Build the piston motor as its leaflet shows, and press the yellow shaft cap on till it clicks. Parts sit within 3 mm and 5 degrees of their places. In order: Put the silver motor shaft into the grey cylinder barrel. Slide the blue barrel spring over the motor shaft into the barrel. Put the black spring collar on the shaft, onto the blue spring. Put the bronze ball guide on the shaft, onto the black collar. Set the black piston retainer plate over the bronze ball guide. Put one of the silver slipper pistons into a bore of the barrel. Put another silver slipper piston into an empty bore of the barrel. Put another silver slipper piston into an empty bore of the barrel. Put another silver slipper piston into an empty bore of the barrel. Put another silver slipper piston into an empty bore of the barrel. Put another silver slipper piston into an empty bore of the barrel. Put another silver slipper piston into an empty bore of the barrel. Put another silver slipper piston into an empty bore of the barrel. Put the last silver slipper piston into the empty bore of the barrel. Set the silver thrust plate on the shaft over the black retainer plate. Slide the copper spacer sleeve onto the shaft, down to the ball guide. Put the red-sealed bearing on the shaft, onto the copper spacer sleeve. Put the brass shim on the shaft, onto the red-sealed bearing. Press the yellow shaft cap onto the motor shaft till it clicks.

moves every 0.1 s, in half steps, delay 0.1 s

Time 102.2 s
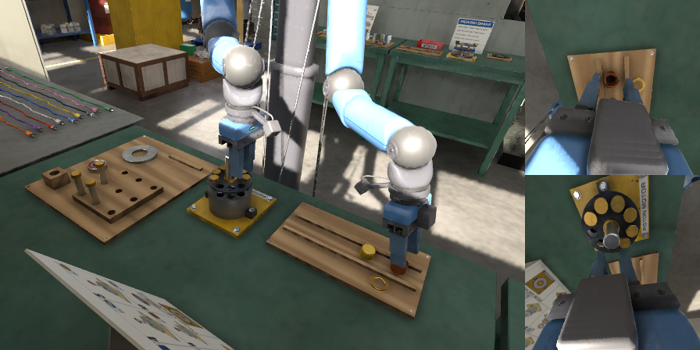C534 R490603399501600500558499582026e472547476 L577624361517597481426500433044e553567451

R422504460499468501500
R414504472499466501500
R407506482500466500500
R403508489500466500500
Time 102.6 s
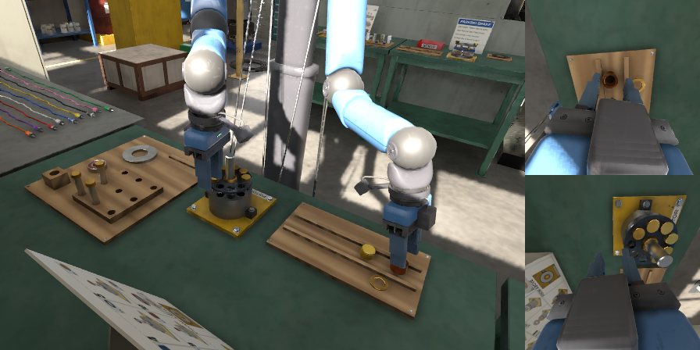C534 R473603390500600501537499593034e465540469 L577624360517597481426500433044e553567451

R402508496499466501500
R402508502499468501500
R403508508500468500500
R403508510500466500500
